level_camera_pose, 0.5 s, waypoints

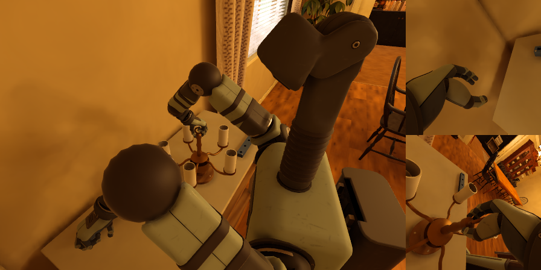R -34 595 800, 1 100 0, 90 0 44, 20, tips 13 22 104, 20 54 105, 5 55 105, -9 36 47. L -286 552 286, 0 100 -1, 87 1 49, 38, tips 13 -14 104, 20 -64 105, 5 -65 105, -8 -34 55. Base. Camera 1642, -1 60 80, 100 2 0
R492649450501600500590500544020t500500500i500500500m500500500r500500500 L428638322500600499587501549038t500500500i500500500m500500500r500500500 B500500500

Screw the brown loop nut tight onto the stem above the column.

R492647450501600500590500545022t500499500i500502500m500501500
